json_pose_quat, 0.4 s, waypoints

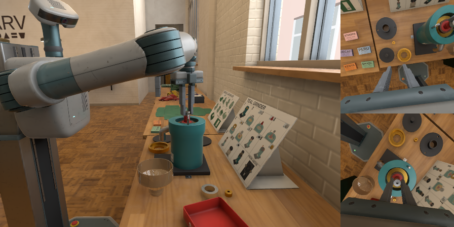R 571 8 249, 0 0 -100, 88 47 0, 26. L 437 244 291, 0 -1 -100, 1 -100 1, 40. Base. Camera 508 -823 449, -1 97 -24, 100 0 -2
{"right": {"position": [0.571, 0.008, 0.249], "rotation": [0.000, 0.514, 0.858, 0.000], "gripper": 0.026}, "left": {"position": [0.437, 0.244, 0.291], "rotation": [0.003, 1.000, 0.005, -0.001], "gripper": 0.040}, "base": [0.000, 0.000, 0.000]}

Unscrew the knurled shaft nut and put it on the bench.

{"right": {"position": [0.571, 0.009, 0.249], "rotation": [0.000, -0.006, 1.000, -0.001], "gripper": 0.016}}
